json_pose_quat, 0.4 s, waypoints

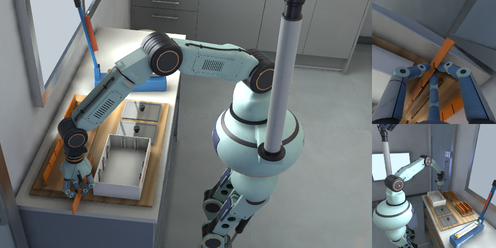R 548 312 60, 3 0 -100, 100 -3 3, 17, tips 0 -17 146, 14 8 146, -14 8 146. Base. Camera 200 1283 1184, 1 -77 -64, -100 -7 7
{"arm": {"position": [0.548, 0.312, 0.060], "rotation": [0.010, 0.718, 0.696, 0.012], "gripper": 0.017, "thumb": [0.000, -0.017, 0.146], "index": [0.014, 0.008, 0.146], "middle": [-0.014, 0.008, 0.146]}, "base": [0.000, 0.000, 0.000]}

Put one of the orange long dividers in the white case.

{"arm": {"position": [0.548, 0.309, 0.060], "gripper": 0.018, "index": [0.015, 0.008, 0.147], "middle": [-0.015, 0.008, 0.147]}}
